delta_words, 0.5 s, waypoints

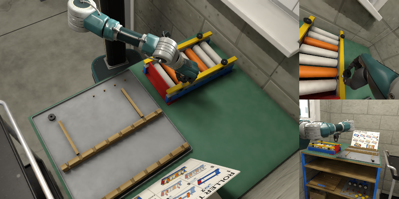R 194 880 633, 1 100 0, 100 -1 9, 13, tips 15 26 124, 15 64 125, 6 45 63, -10 43 56, -22 41 51. Base. Camera 1013, 5 86 51, 100 -5 0

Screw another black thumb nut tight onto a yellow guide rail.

R left 1 down 2 tipaway 0 close 13t502514496i502488496m500500500r500500500l500500500 B500500500
